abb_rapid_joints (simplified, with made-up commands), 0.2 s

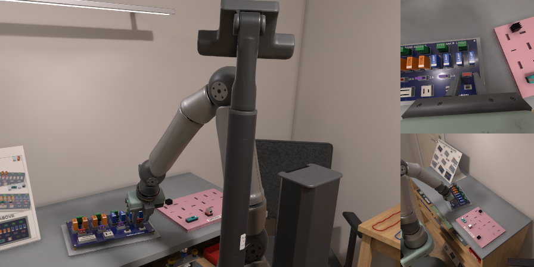R joints -67 5 -50 141 -46 15 73, 430 75 52, 48 -10 -87, -21 -98 0, 31. Torso joints 439. Base. Camera -530 622 625, 75 -61 -25, -62 -78 4
MoveAbsJ [-67.1,4.6,-49.7,141.0,-45.8,14.9,72.6], v10, fine, tool0;
g_MoveTo 30.8;
Set_torso [438.6];
Set_base [0.0,0.0,0.0];

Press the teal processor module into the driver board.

MoveAbsJ [-61.0,1.3,-46.0,138.3,-28.9,21.2,51.8], v150, fine, tool0;
Set_base [0.0,-0.2,0.0];
